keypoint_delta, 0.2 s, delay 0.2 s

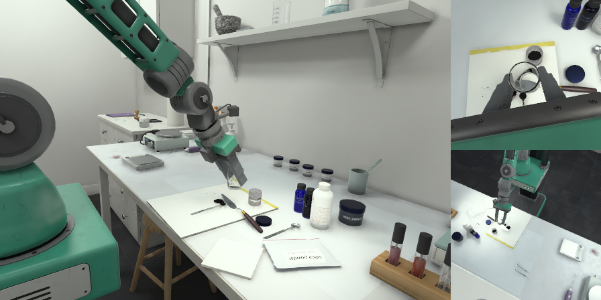R 36 252 720, 42 82 38, 67 0 -74, 44. Camera 348, 1 24 97, 100 -4 0

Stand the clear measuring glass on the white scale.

R437500568482500505488501524
